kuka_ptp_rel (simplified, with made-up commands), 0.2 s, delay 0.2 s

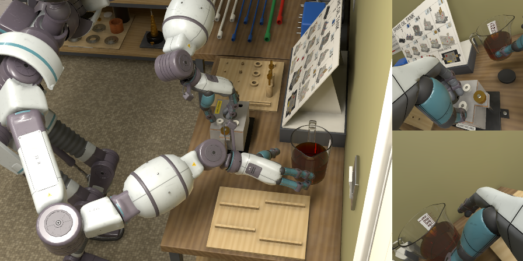R joints 82 56 -58 108 18 -46 129, 878 -229 942, 58 65 -49, 75 -67 0, 116, tips 22 -11 153, 30 126 155, 6 126 154. L joints 139 13 -104 111 73 -100 129, 650 -96 995, 2 2 -100, -84 -54 -3, 28, tips 22 -32 153, 34 -80 155, 9 -80 154. Torso joints 380. Base. Camera 934 -1411 2238, -19 69 -70, 98 20 -7

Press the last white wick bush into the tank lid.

R: PTP_REL {A1 -0.01, A2 0.00, A3 0.01, A4 0.07, A5 -0.04, A6 -0.06, A7 0.02}
R: GRIP(116.6)
L: PTP_REL {A1 0.56, A2 -0.12, A3 -1.49, A4 -0.23, A5 0.53, A6 1.22, A7 1.50}
L: GRIP(23.8)
